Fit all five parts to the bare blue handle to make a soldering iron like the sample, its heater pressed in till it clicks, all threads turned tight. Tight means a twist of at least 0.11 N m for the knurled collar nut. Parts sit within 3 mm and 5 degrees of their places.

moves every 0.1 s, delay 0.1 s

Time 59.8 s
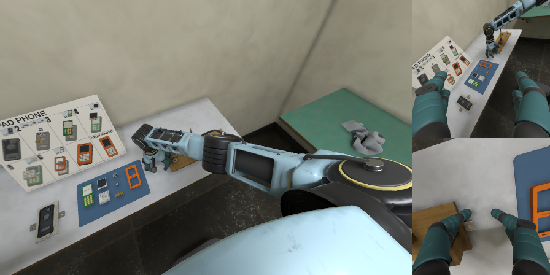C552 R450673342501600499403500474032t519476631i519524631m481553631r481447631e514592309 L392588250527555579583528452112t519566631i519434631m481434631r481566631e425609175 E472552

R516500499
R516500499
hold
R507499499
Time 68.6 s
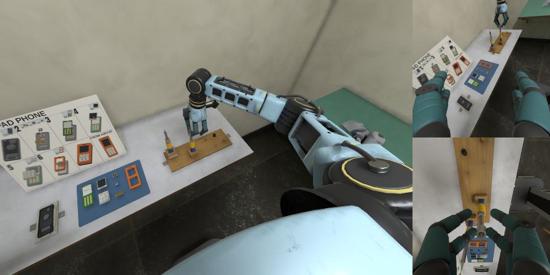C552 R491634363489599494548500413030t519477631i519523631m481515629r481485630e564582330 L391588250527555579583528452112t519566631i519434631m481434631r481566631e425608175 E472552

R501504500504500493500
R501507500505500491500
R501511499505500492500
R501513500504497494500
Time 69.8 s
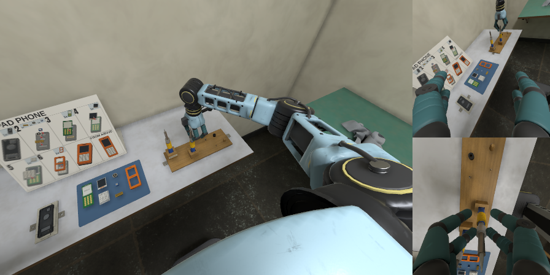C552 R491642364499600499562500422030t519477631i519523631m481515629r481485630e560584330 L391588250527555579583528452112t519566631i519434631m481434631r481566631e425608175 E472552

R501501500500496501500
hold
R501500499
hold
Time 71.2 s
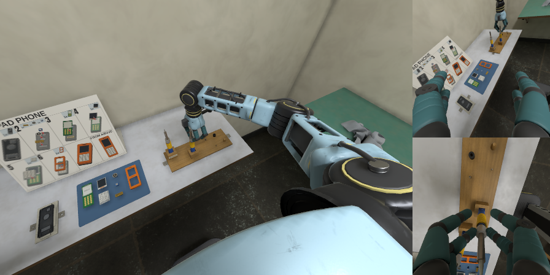C552 R491644364499600500558500418030t519477631i519523631m481515629r481485630e559584329 L391588250527555579583528452112t519566631i519434631m481434631r481566631e425609175 E472552

R503501488500572500500e504508496
R501501487500576500500
R498501488500577500500
R496501488499578500500
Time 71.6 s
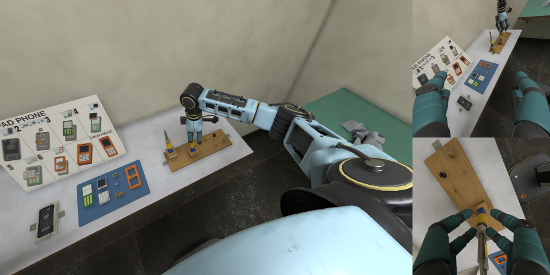C552 R492644361500600501490500401030t519477631i519523631m481515629r481485629e561587328 L391588250527555579583528452112t519566631i519434631m481434631r481566631e425608175 E472552

R493501490499578500500
R492501492499578500500
R490501494499578500500
R489501496500578500500
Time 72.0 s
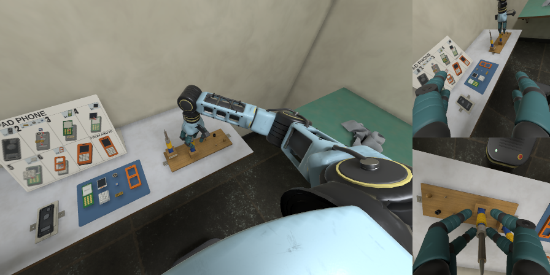C552 R490644358500600500425500433030t519477631i519523631m481515629r481485629e560591326 L391588250527555579583528452112t519566631i519434631m481434631r481566631e425608175 E472552

R489501498500578500500
R489501501500579500500
R490501504500579500500
R491501506500578500500
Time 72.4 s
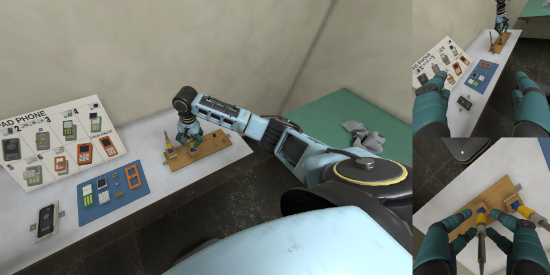C552 R486644357500600500403500523030t519477631i519523631m481515629r481485630e555595324 L391588250527555579583528452112t519566631i519434631m481434631r481566631e425608175 E472552

R493501508500578500500
R495501509500578500500
R497501511500578500500e484506493
R499501512500578500500
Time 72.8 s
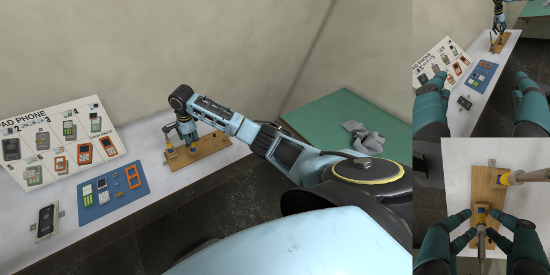C552 R483644359500600500453500588030t519477631i519523631m481515629r481485630e548599321 L391588250527555579583528452112t519566631i519434631m481434631r481566631e425608175 E472552

R502501512500578500500
R505501511501578500500
R507500510501577500500
R510500508501577500500
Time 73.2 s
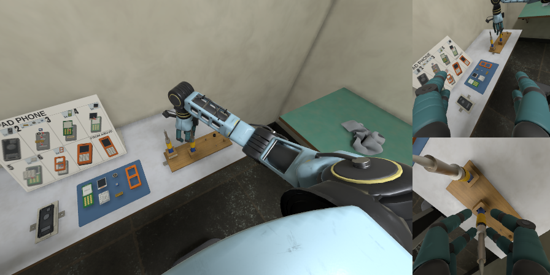C552 R483644363500600499536501593030t519477631i519523631m481515629r481485629e544600318 L391588250527555579583528452112t519566631i519434631m481434631r481566631e425608175 E472552

R511500506501577500500
R513501504501576500500e494510489
R512501501500568500500e495509489
R511501499500557499500e496508491
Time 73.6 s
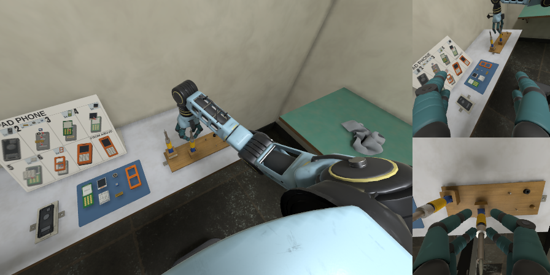C552 R486644366499600500594500535030t519477631i519523631m481515629r481485629e541604315 L392588250527555579583528452112t519566631i519434631m481434631r481566631e425608175 E472552

R507501499500538499500
hold
R502500499
hold
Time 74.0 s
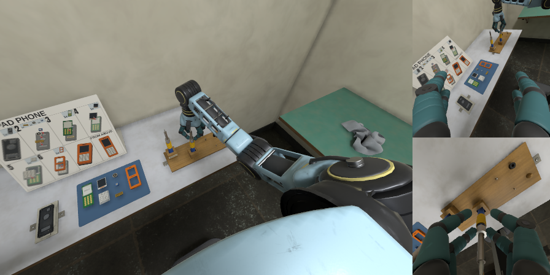C552 R488644366500600500599500485030t519477631i519523631m481515629r481485629e540606313 L391588250527555579583528452112t519566631i519434631m481434631r481566631e425608175 E472552

hold
hold
Rm500506500r500494500
Rm500508499r500492499
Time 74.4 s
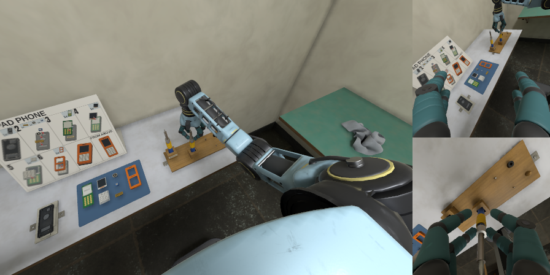C552 R488644366500600500598500483030t519477631i519523631m481515629r481485629e540606312 L391588250527555579583528452112t519566631i519434631m481434631r481566631e425608175 E472552

hold
Rm500507500r500492500
Rm500503501r500497501
Rm500500502r500500502
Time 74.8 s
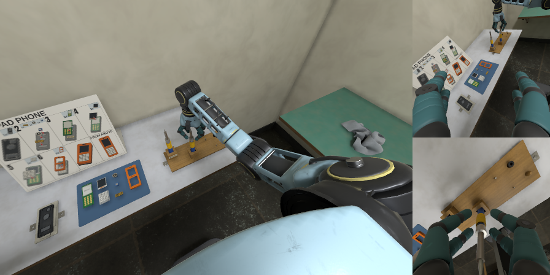C552 R488644366500600500599500483030t519477631i519523631m481523629r481477629e540606312 L391588250527555579583528452112t519566631i519434631m481434631r481566631e425608175 E472552

hold
hold
Rm500499501
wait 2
R499500500500486500500
R497499500500470501500
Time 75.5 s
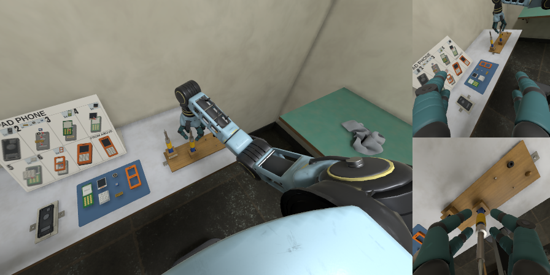C552 R488644366500600500599500484030t519477631i519523631m481523631r481477631e540606312 L391588250527555579583528452112t519566631i519434631m481434631r481566631e425608175 E472552

R493499499500451501500
R492499498500438501500
R491500496500430500500
R492499493500426500500
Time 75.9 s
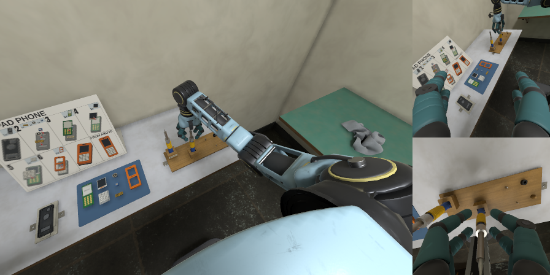C552 R485644365500600500594500535030t519477631i519523631m481523631r481477631e541604314 L391588250527555579583528452112t519566631i519434631m481434631r481566631e425608175 E472552

R493499491500424500500
R495499490500424501500e512490511
R497499489499424501500
R500499488499424500500
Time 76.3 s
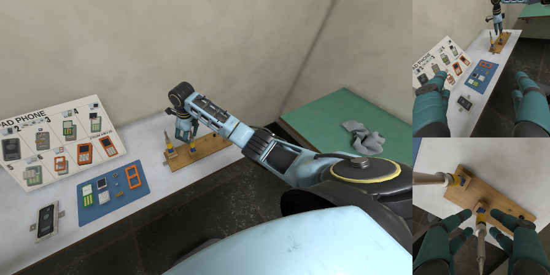C552 R483644363500600501537499593030t519477631i519523631m481523631r481477631e544601318 L392588250527555579583528452112t519566631i519434631m481434631r481566631e425609175 E472552

R502499487499423500500
R505499488499423500500
R507500489499423500500
R508499490499424500500
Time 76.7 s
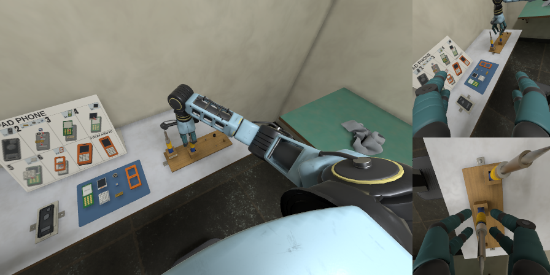C552 R483644359500600501455500589030t519477631i519523631m481523631r481477631e548599321 L391589250527555579583528452112t519566631i519434631m481434631r481566631e425609175 E472552

R510499492499424500500
R512499494499424500500
R513499497499424500500
R513499499499424500500
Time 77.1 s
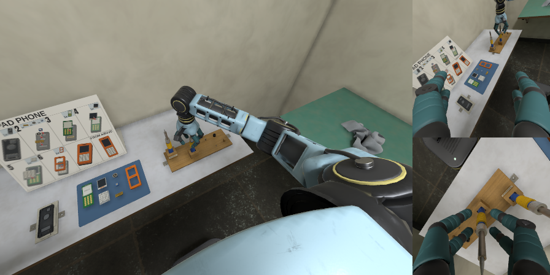C552 R486644357500600500403500526030t519477631i519523631m481523631r481477631e554596323 L391588250527555579583528452112t519566631i519434631m481434631r481566631e425609175 E472552

R513499501499423500500
R513500504499423500500
R512499506500423500500
R510499508500424500500
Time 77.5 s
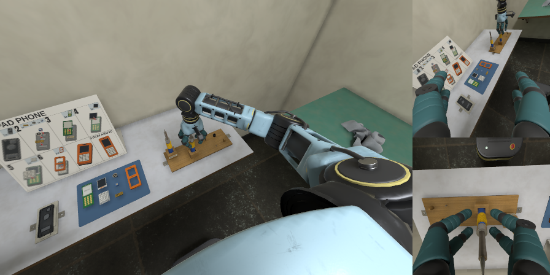C552 R490644357500600500416500445030t519477631i519523631m481522631r481477631e559592325 L391588250527555579583528452112t519566631i519434631m481434631r481566631e425609175 E472552

R507499509500424500500
R505499511500424500500
R502499511500423500500
R500499511500425500500
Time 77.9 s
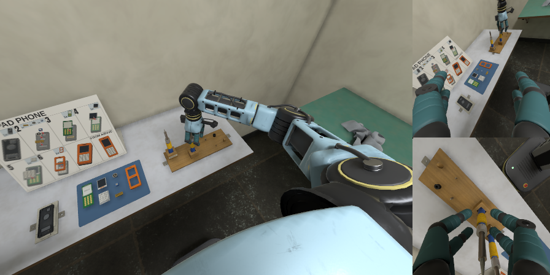C552 R492644361500600500485500401030t519477631i519523631m481522631r481477631e561588327 L391588250527555579583528452112t519566631i519434631m481434631r481566631e425609175 E472552

R499499509500433500500
R498499507500444500500
R498499504500463501500
hold
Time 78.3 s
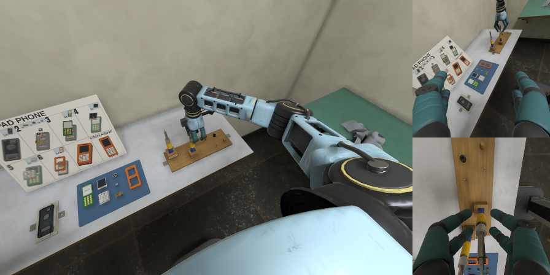C552 R491644364501600500554499416030t519477631i519523631m481522631r481477631e559585329 L391588250527555579583528452112t519566631i519434631m481434631r481566631e425609175 E472552

hold
R501500500501497500500
hold
hold
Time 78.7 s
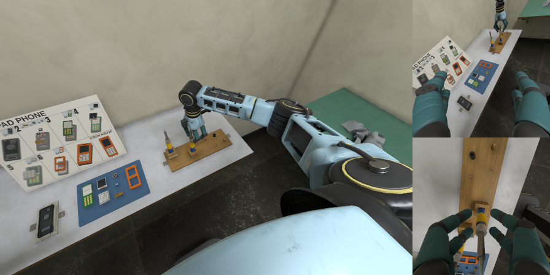C552 R491644364500600500563500422030t519477631i519523631m481522631r481477631e559584329 L391588250527555579583528452112t519566631i519434631m481434631r481566631e425609175 E472552

R501499499500500500500
Rt500505500i500495500m500495500r500504500
hold
Rt500505500i500495500m500495500r500504500
R501499500t500505500i500495500m500495500r500504500
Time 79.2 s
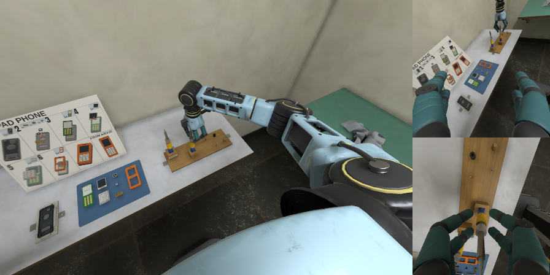C552 R491644364500600500563500423023t519480631i519520631m481519631r481480631e559584330 L391588250527555579583528452112t519566631i519434631m481434631r481566631e425609175 E472552

R501499499500503500500t500504500i500495500r500504500
R502499498500514500500r500504500
R503499495500529500500t500502499i500497499m500496499r500503499e503500500
R504500493500548500500t500505498i500493497m500491496r500508497
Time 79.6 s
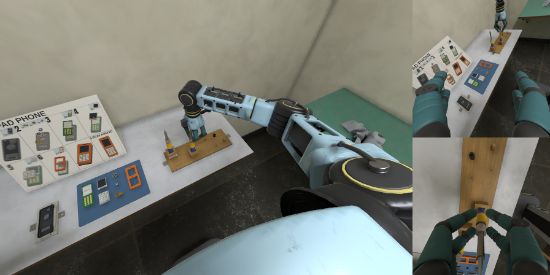C552 R491644364500600500562500422014t519485631i519515631m481516631r481483631e559584329 L391588250527555579583528452112t519566631i519434631m481434631r481566631e425609175 E472552

R504500490500562500500t500500501i500500501m500498499r500503500
R503500488500571500500t500499501i500502501m500498500r500503501
R500499488500575500500r500504500
R498500488500577500500t500499500m500496500
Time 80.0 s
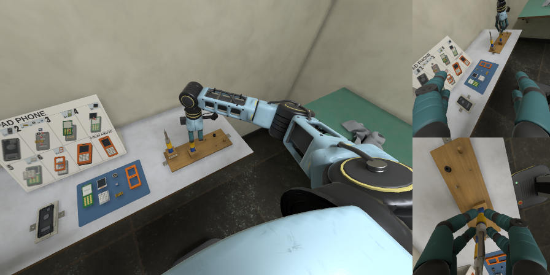C552 R491643362500600500515500401009t519487631i519512630m481516631r481483631e561586329 L391588250527555579583528452112t519566631i519434631m481434631r481566631e425608175 E472552

R495500489500577500500r500504499
R493500490500577500500m500495499r500504499
R491500492500577500500m500494498r500505499
R490500495500578500500
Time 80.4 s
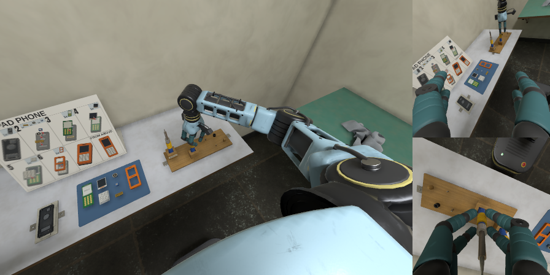C552 R490643358500600500429500430012t519486631i519514631m481517632r481484632e560590327 L391588250527555579583528452112t519566631i519434631m481434631r481566631e425608175 E472552

R489500497500578500500m500494498
R489500499500577500500m500494498r500506498
R490501502500577500500m500493498
R490500504500577501500
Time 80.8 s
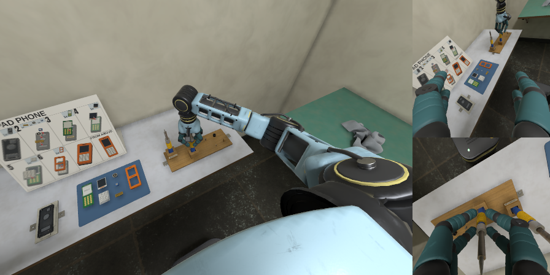C552 R487643357501600500400501507012t519486631i519514631m481516632r481484632e555594324 L391588250527555579583528452112t519566631i519434631m481434631r481566631e425608175 E472552

R491501506501577500500m500493497r500507497e483508493
R493500508501577500500m500493497
R495500510501577500500
R498500511501577500500m500492497r500508497
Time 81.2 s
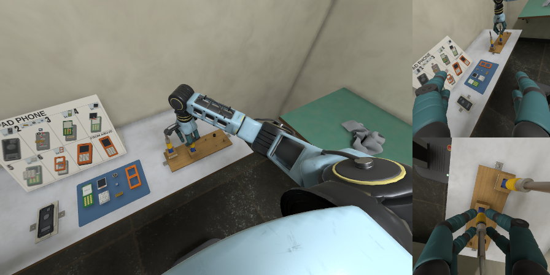C552 R483644359500600500439501579013t519486631i519514631m481516631r481484632e550597322 L391588250527555579583528452112t519566631i519434631m481434631r481566631e425608175 E472552

R500500511501577500500
R503500511501577500500
R505500510501577500500r500509497
R507500509501577500500m500491497
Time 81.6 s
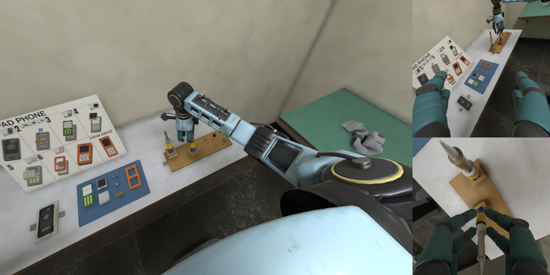C552 R483644362500600500520500598013t519486631i519514631m481515631r481484631e545600319 L391588250527555579583528452112t519566631i519434631m481434631r481566631e425608175 E472552

R509500508501577500500e493508492
R511500506501577500500r500510497
R512500504501576500500
R512500501500568500500m500490497
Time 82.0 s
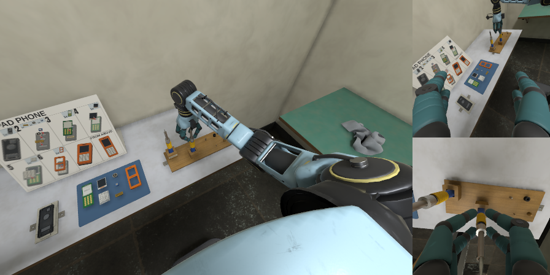C552 R484644365500600500581500559013t519486631i519514631m481515631r481484631e542602316 L392588250527555579583528452112t519566631i519434631m481434631r481566631e425609175 E472552

R511500500500556500500r500510496
R507500499500537499500m500490496r500511496
R504500499500520499500
Rm500489496
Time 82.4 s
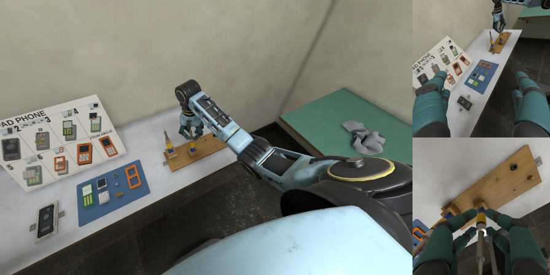C552 R488644366499600500599500486013t519486631i519514631m481515631r481484631e540606313 L392588250527555579583528452112t519566631i519434631m481434631r481566631e425608175 E472552

hold
Rr500512496
hold
Rt500494500i500506500m500495497r500506496
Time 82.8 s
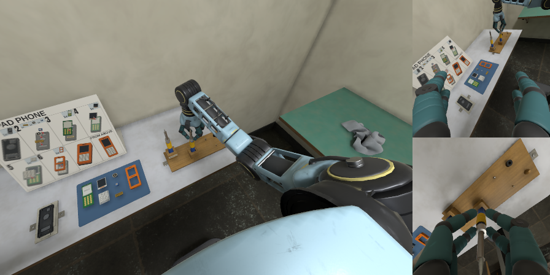C552 R488644366500600500598500479013t519486631i519514631m481515631r481484631e540606312 L391588250527555579583528452112t519566631i519434631m481434631r481566631e425608175 E472552

Rt500493500i500507500m500497497r500503496
Rt500494500m500498497r500502497
Rm500499498r500502498
Rm500500499r500501499
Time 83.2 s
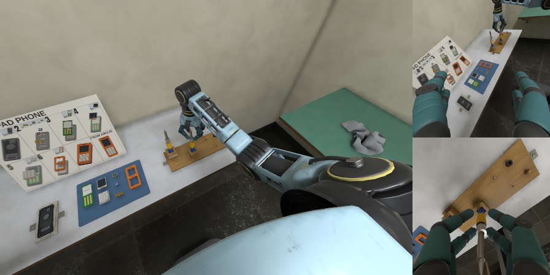C552 R488644366500600500598500479025t519479631i519520631m481516630r481484630e540606312 L391588250527555579583528452112t519566631i519434631m481434631r481566631e425608175 E472552

Rm500501499r500500499
R501499499500498500500m500501500r500499500
R499499500500486500500m500502500r500498500
R497499500500471500500m500503501r500497501
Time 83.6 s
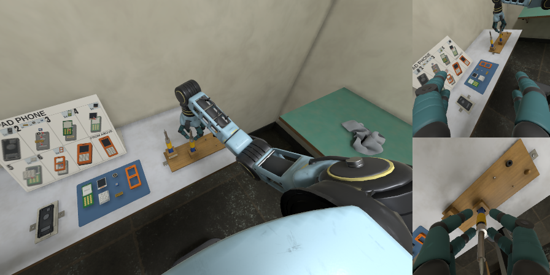C552 R488644366500600500598500480027t519479631i519521631m481518629r481483629e540606312 L392588250527555579583528452112t519566631i519434631m481434631r481566631e425608175 E472552

R494499500500452501500m500503502r500496502
R492499498500438501500
R491500496500429501500m500502501e508488513
R491500494500425500500e509488513
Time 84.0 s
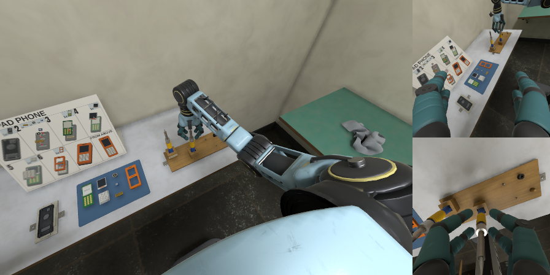C552 R486644366500600500597500523027t519478631i519521631m481521631r481479631e541604314 L391588250527555579583528452112t519566631i519434631m481434631r481566631e425608175 E472552

R493500491500423500500e510489512
R494499489500423501500e510491511
R497499488499423501500
R499499488499423500500
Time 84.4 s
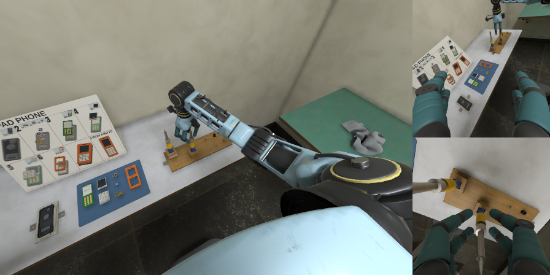C552 R483644363500600501549499587027t519478631i519521631m481522631r481479631e544601318 L392588250527555579583528452112t519566631i519434631m481434631r481566631e425608175 E472552

R502500488499423500500
R505500488499423500500
R507500488499423500500
R508499490499423500500
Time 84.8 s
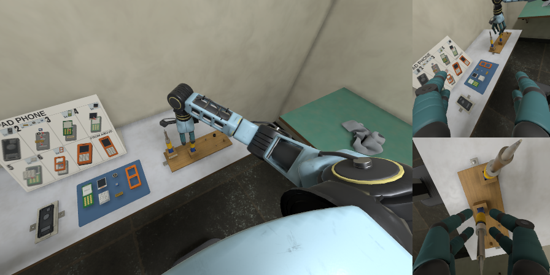C552 R483644360500600501477499597027t519478631i519521631m481522631r481479631e548598321 L391588250527555579583528452112t519566631i519434631m481434631r481566631e425608175 E472552

R510499492499424500500
R512499494499424500500
R513499496499423500500
R513500499499423500500
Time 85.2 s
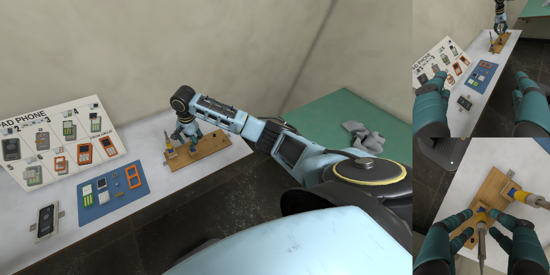C552 R485644357500600500407500538027t519478631i519521631m481522631r481479631e554596323 L391588250527555579583528452112t519566631i519434631m481434631r481566631e425608175 E472552

R513500501499423500500
R513500504500423500500
R512499506500423500500
R510499508500423500500
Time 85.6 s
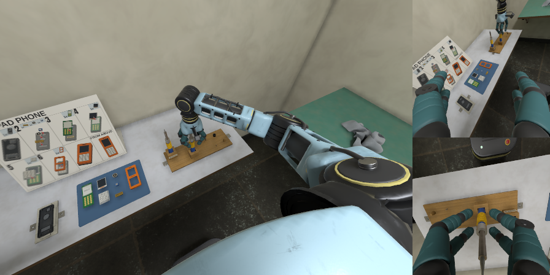C552 R489644357500600500411500455027t519478631i519521631m481522631r481479631e559592325 L391588250527555579583528452112t519566631i519434631m481434631r481566631e425608175 E472552

R507499509500423500500
R505500511500423500500
R503500511500423500500
R500499511500425500500
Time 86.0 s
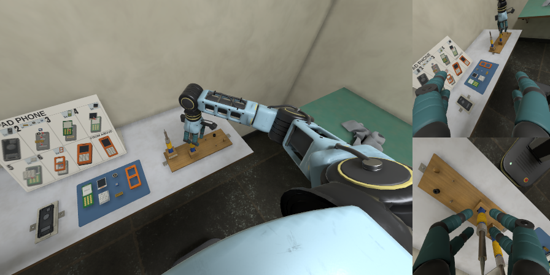C552 R491644360500600500474500403027t519478631i519521631m481522631r481479631e561588328 L391588250527555579583528452112t519566631i519434631m481434631r481566631e425608175 E472552

R499499510500432500500
R497499507500444500500
R498499504500463500500
R499499502501480500500
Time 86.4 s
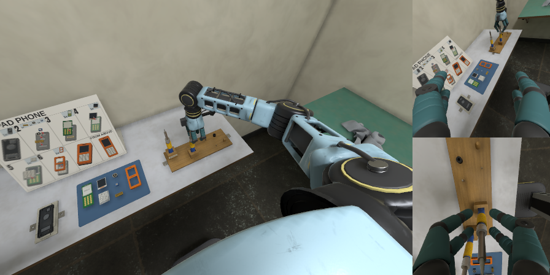C552 R491644363500600500548499412027t519478631i519521631m481522631r481479631e559585329 L391588250527555579583528452112t519566631i519434631m481434631r481566631e425608175 E472552

hold
hold
hold
hold
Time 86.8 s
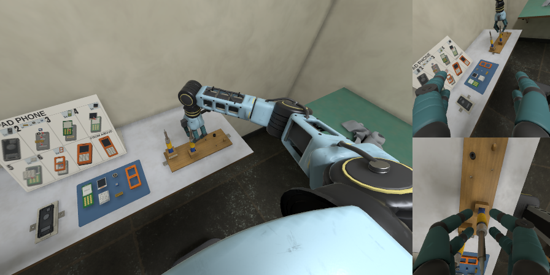C552 R491644364501600500563500422027t519478631i519521631m481522631r481479631e559584330 L391588250527555579583528452112t519566631i519434631m481434631r481566631e425608175 E472552

Rt500506500i500495500m500495500r500505500
hold
Rt500506500i500495500m500495500r500505500
R502500498500502501500t500501500i500499500m500499500r500501500e501497502
R503500497500514501500t500505498i500492497m500492497r500508497
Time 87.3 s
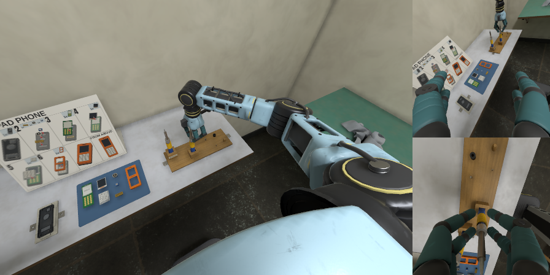C552 R491644364500600500563500422017t519484631i519517631m481518631r481483631e559584330 L391588250527555579583528452112t519566631i519434631m481434631r481566631e425608175 E472552

R504499495500529500500t500510496i500484494m500484494r500516494
R504499492500548500500t500512495i500481492m500480492r500520492
R504499490500562500500i500487494m500482492r500518492
R503499488499571500500t500493503i500509504m500499501r500501501
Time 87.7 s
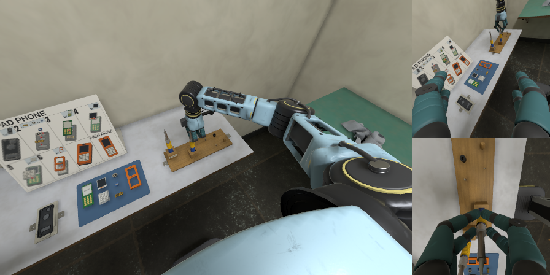C552 R491644363500600501541500409000t519493628i519505627m481515630r481485631e560584329 L391588250527555579583528452112t519566631i519434631m481434631r481566631e425608175 E472552

R500499488500575500500m500498501
R498500488500577500500
R495500489500577500500
R493501490500577500500m500496499r500503499
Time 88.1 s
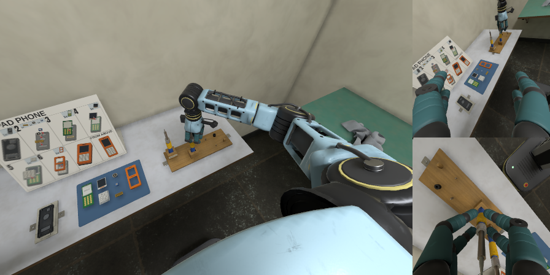C552 R491643360500600500464501407010t519486631i519512630m481517632r481484632e561588328 L391588250527555579583528452112t519566631i519434631m481434631r481566631e425608175 E472552

R491501492500577500500r500504499
R490500494500577500500m500495498
R489500496500577501500r500505498
R489500499500577501500m500495498
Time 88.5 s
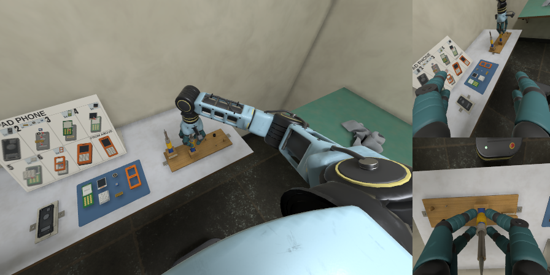C552 R489644357501600500406501465012t519486631i519514631m481516632r481484632e558592325 L391588250527555579583528452112t519566631i519434631m481434631r481566631e425608175 E472552

R490500502500577500500m500495498e484509494
R490500504500577500500m500494498r500506498
R491500506500577500500
R493500508501577500500m500494498
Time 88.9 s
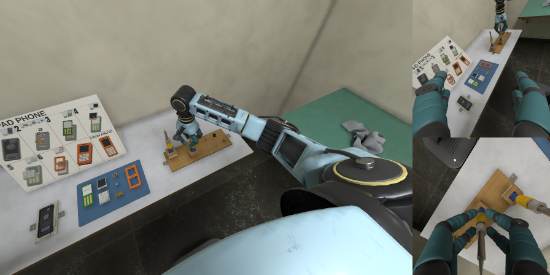C552 R485644357500600500407500538012t519486631i519514631m481516632r481484632e553596323 L391588250527555579583528452112t519566631i519434631m481434631r481566631e425608175 E472552

R495500510501577500500m500493498r500507498
R498500511501577500500
R500500511501577500500r500508497
R502500511501577500500m500493498
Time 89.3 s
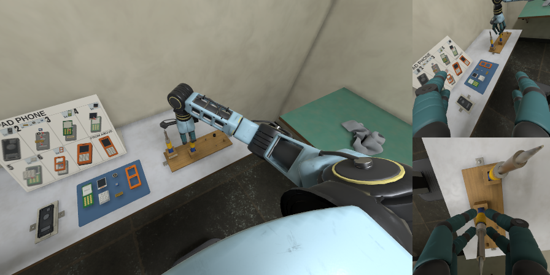C552 R483644360500600500477501597012t519486631i519514631m481516631r481484632e547598321 L391588250527555579583528452112t519566631i519434631m481434631r481566631e425608175 E472552

R505500510501577500500m500492498
R507500509501577500500r500508497e492507492
R510500508501577500500m500492497r500509497
R511500506500577500500m500491497
